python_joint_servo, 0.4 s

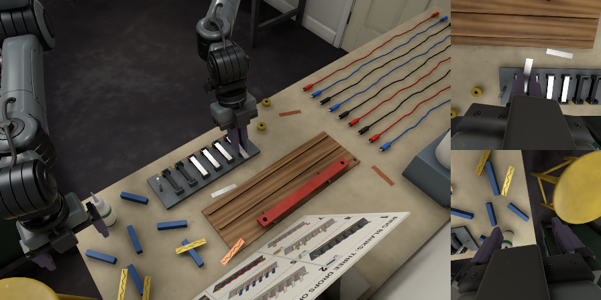R joints -3 -1 11 94 -3 -91 -17, 407 -312 103, 0 0 -100, 15 -99 0, 94. L joints -14 10 -41 100 35 -66 7, 320 90 69, 29 1 -96, -1 -100 -1, 11. Torso joints 757. Base. Camera 747 -177 710, -53 28 -80, 47 88 0
right.servo_j([-0.056, -0.009, 0.185, 1.639, -0.044, -1.586, -0.288])
right.gripper.move(0.094)
left.servo_j([-0.252, 0.171, -0.715, 1.742, 0.617, -1.155, 0.118])
left.gripper.move(0.011)
torso.move(0.757)
base.move(0.000, 0.000, 0.000)

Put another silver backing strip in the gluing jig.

right.servo_j([-0.056, -0.010, 0.186, 1.639, -0.044, -1.587, -0.289])
left.servo_j([-0.077, 0.019, -0.975, 1.526, 0.896, -1.261, 0.179])
left.gripper.move(0.000)
